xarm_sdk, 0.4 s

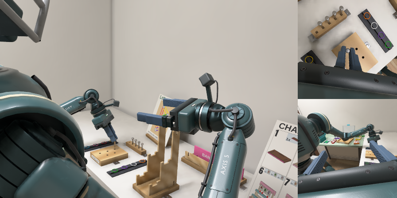R 391 -98 340, -32 95 -7, 94 32 9, 110. L 512 331 76, 33 -37 -87, -76 -65 0, 10. Base. Camera -9 -586 530, 59 77 -25, 80 -60 3
right.set_servo_cartesian([391.1, -97.8, 340.0, 126.6, -83.3, 162.1])
right.set_gripper_position(850)
left.set_servo_cartesian([511.8, 330.7, 76.0, -179.8, -29.7, -49.3])
left.set_gripper_position(80)
base.move(0.0, 0.0, 0.0)

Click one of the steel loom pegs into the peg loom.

right.set_servo_cartesian([391.2, -97.9, 339.9, 126.7, -83.3, 162.0])
left.set_servo_cartesian([511.8, 330.7, 70.4, -180.2, -29.7, -49.5])
left.set_gripper_position(0)
